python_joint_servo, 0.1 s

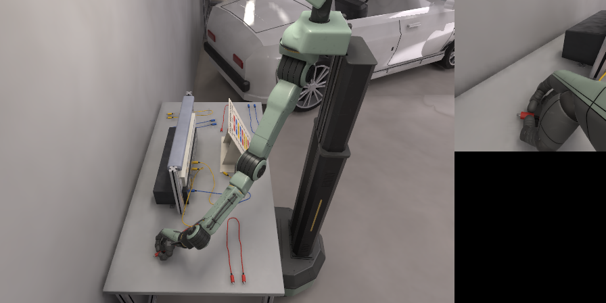R joints -55 34 41 -48 -68 147, 595 461 824, 49 37 -79, 48 -87 -10, 0, tips 23 41 130, 26 67 131, 8 53 76, -14 51 68. Torso joints 730. Base. Camera 241 1040 1977, 7 -73 -68, -100 -9 -1
arm.servo_j([-0.967, 0.596, 0.718, -0.841, -1.194, 2.564])
arm.gripper.move(0.000)
arm.move_thumb(0.023, 0.041, 0.130)
arm.move_index(0.026, 0.067, 0.131)
arm.move_middle(0.008, 0.053, 0.076)
arm.move_ring(-0.014, 0.051, 0.068)
torso.move(0.730)
base.move(0.000, 0.000, 0.000)

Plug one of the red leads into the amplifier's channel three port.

arm.servo_j([-0.970, 0.550, 0.853, -0.822, -1.250, 2.505])
arm.move_thumb(0.025, 0.061, 0.118)
arm.move_index(0.028, 0.049, 0.119)
arm.move_ring(-0.014, 0.051, 0.067)
